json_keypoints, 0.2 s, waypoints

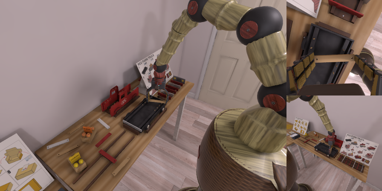R 502 -377 80, -1 0 -100, -99 -14 1, 118. Base. Camera 323 499 799, 25 -76 -60, -95 -32 1
{"arm": {"points": [503.1, -376.9, 200.4, 570.8, -367.1, 80.0, 434.0, -386.9, 80.8]}, "base": [0.0, 0.0, 0.000]}

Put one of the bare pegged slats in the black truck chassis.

{"arm": {"points": [522.1, -351.7, 200.5, 586.7, -353.3, 80.4, 456.8, -349.2, 80.7]}}
